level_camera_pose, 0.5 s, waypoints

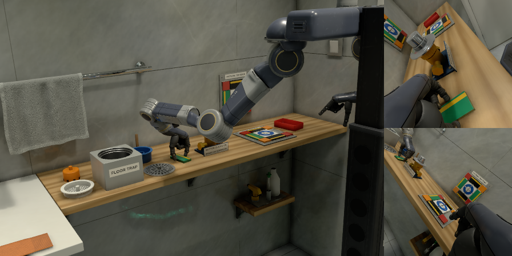R 562 463 1609, -33 93 17, -82 -37 43, 63, tips 15 -6 125, 15 100 125, 6 44 75, -10 41 66, -21 39 60. L -72 561 1510, 0 100 0, -74 0 -68, 24, tips 15 -19 124, 15 -74 125, 6 -44 74, -10 -40 66, -21 -39 59. Base. Camera 1400, -1 29 96, 100 5 0
R641616652467593517418463543063t500500500i500500500m500500500r500500500l500500500 L482640627500600500426500432024t500500500i500500500m500500500r500500500l500500500 B500500500

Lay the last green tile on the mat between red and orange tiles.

Ri500499500 L482642627500600500426500432006t501485497i502515497m500500497r500500497l501500497
